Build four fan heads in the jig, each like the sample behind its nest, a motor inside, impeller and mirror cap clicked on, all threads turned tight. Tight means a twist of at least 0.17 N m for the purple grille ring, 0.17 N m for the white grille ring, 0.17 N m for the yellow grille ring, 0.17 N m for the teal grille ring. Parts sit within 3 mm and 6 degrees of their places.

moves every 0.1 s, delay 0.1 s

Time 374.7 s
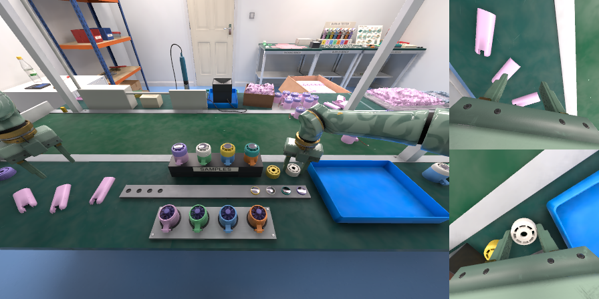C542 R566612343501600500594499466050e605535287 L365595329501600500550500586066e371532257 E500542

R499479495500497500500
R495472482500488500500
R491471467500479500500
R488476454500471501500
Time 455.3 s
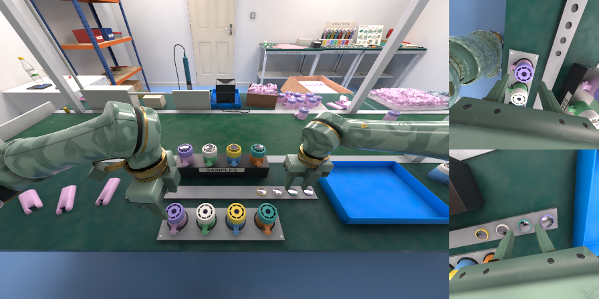C542 R558606319500600499600500500043e615534279 L460589296501600500499500600060e389554281 E500542

L444504500500486501500
L444504499500486501500
L444504499500486501500
L444503499500486501500
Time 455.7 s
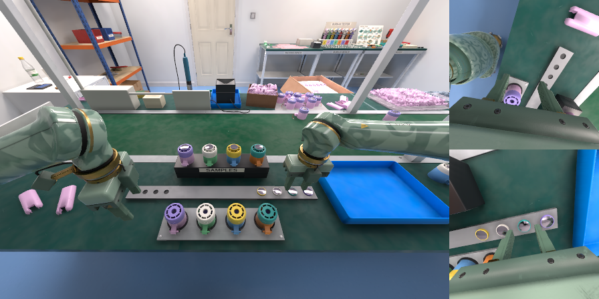C542 R558606319500600499600500500043e615534278 L434591296501600500476500597060e373553261 E500542

L447503500500487500500
L452503500500488500500
L462502500500491501500
L474501499500493501500
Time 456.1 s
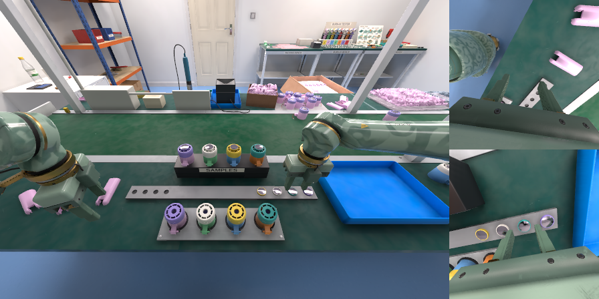C542 R558606319500600499600500500043e615534279 L416592296501600500461500592060e365549244 E500542

L487500500
hold
hold
hold
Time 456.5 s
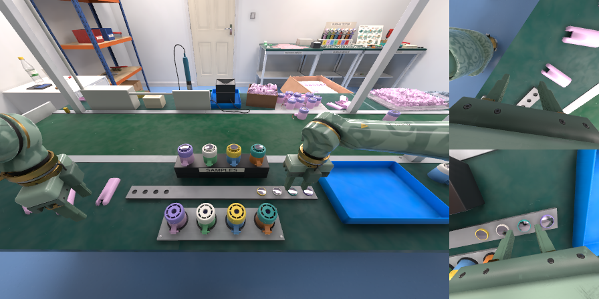C542 R558606319500600499600500500043e615534279 L411593296500600500457500590060e364548241 E500542

hold
R501505500
R501511500
R500514500
R500512500
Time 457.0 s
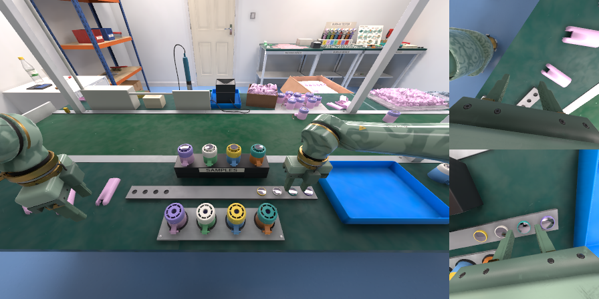C542 R558609320500600499600500500043e615536279 L411593296500600500457500590060e364548242 E500542

R500507499
hold
hold
R500499500500500500460
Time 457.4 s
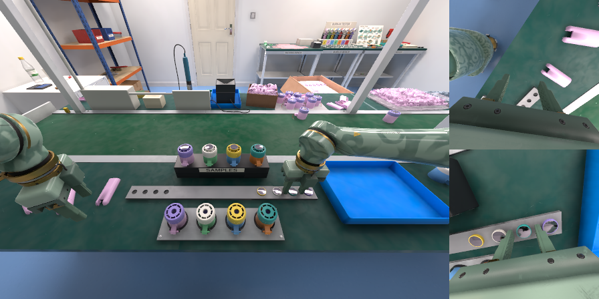C542 R558611320500600499600500500043e615537279 L411593296500600500457500590060e364548242 E500542

R500499500500500500460
R500499499500500500469
R500499499
R500498500
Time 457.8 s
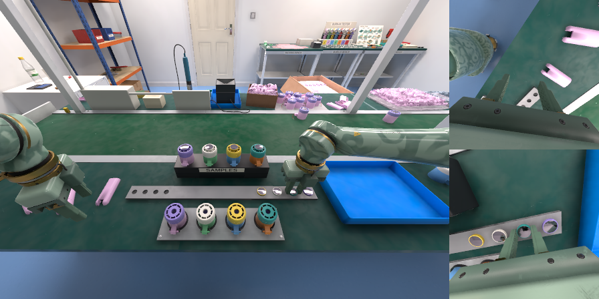C542 R558611319500600499600500500027e615537279 L411593296500600500457500590060e364548242 E500542

R499491500
R498482498501500499500
R491473492
R482469485
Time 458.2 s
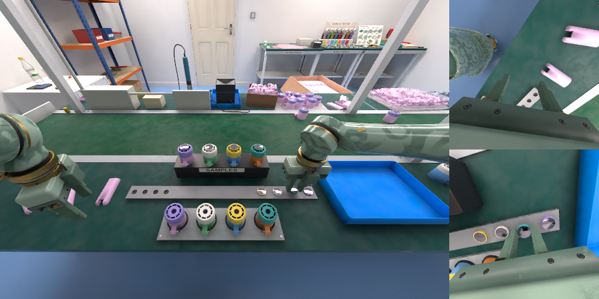C542 R555603318501600501600499500027e615534279 L411593296500600500457500590060e364548242 E500542

R472473477
R466479472
R463482469
R463483469
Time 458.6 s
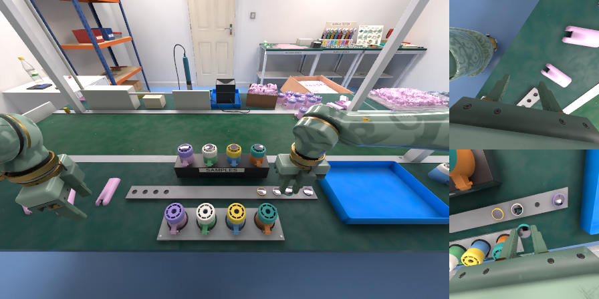C542 R543595308501600501600499500027e610529282 L411593296500600500457500590060e364548242 E500542

R465485470
R468488473
R478497482
R488506490e492500506
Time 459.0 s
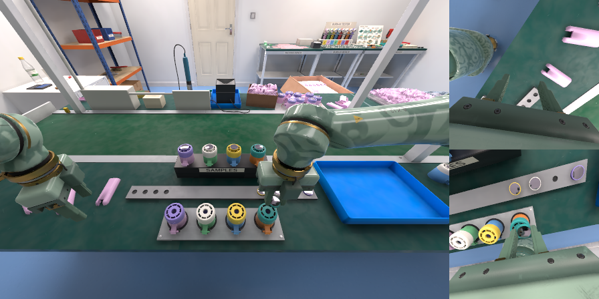C542 R530591297501600501600499500027e602527288 L411593296500600500457500590060e365548242 E500542

R496508496
hold
hold
hold
hold
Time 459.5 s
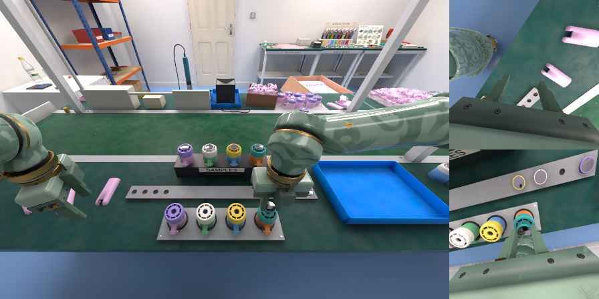C542 R529593296500600500600500500027e600527288 L411592296500600500457500590060e364548241 E500542

hold
R500506499
R501513499
R501515499
R501513500
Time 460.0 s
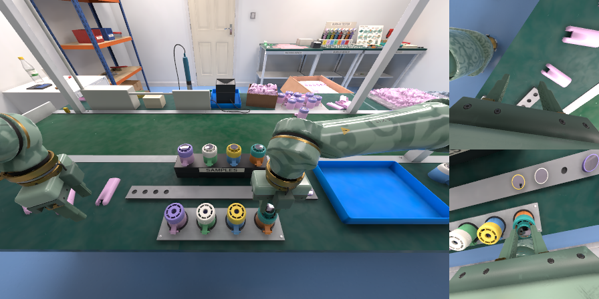C542 R530597296500600500600500500027e600529289 L411592296500600500457500590060e364548241 E500542

R500511500
R500514500
hold
R501514499
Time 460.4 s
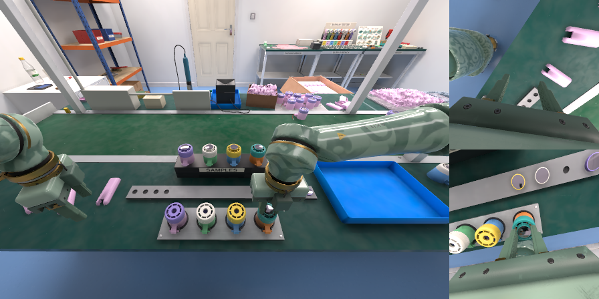C541 R530598297500600501600500500027e600530290 L411593297500600500457500590060e365548242 E500542

L500500501
hold
R501512500
R501507500
R501501500
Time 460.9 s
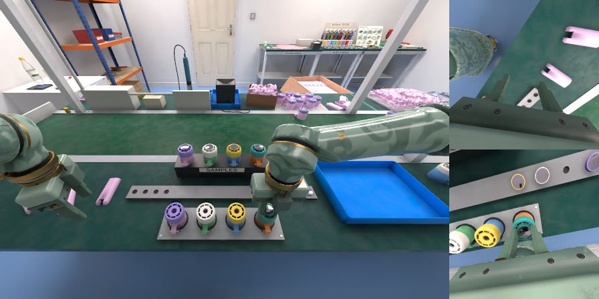C542 R530598297500600501600500500027e600530290 L411593296500600500457500590060e365548242 E500542

R501500500
R500500500500500500511
hold
hold
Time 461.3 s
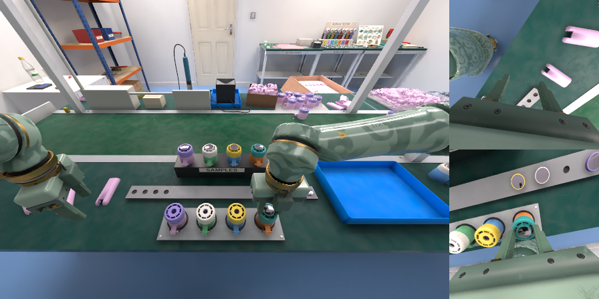C542 R530598296500600500600500500038e600530289 L411592296500600500457500590060e364548241 E500542

hold
R500497499
R500489499
R502481502
R508479512
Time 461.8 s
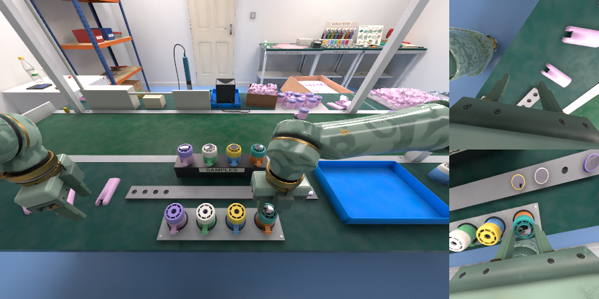C542 R530594297500600500600500500038e601527288 L411592296500600500457500590060e364548241 E500542

R515485523499501500504
R522502532
R525520537500500500500
R526529538
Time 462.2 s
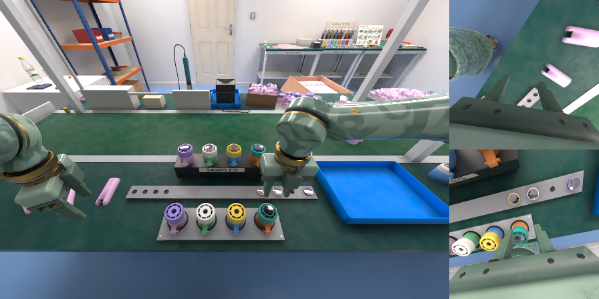C542 R538594309500600499600500499042e605527286 L411592296500600500457500590060e364548241 E500542

R524529535
R516526523
R508521511
R502512503
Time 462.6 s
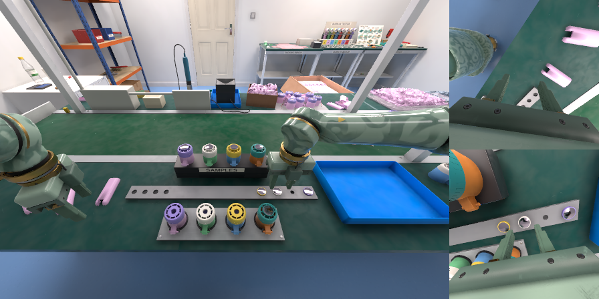C542 R545604319500600499600500500042e607533285 L411592296500600500457500590060e364548241 E500542

R500504501
hold
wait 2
R500505499
R500511499
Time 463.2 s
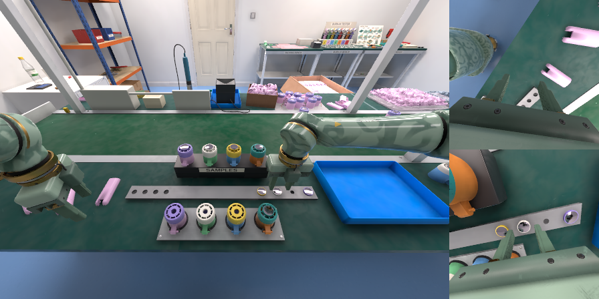C542 R545606320500600500600500500042e606534286 L411592296500600500457500590060e364548241 E500542

R500514500
R500512500
R500507499
R500502499
